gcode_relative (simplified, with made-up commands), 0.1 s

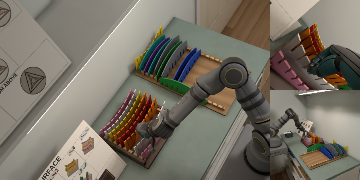R 501 140 96, 0 -10 -100, 100 -5 1, 0, tips 14 33 105, 19 44 105, 4 45 105. Base. Camera 10 623 1453, 40 -40 -83, -83 -55 -14

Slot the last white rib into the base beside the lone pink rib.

G91 G1 X-0.5 Y-0.4 Z-0.2
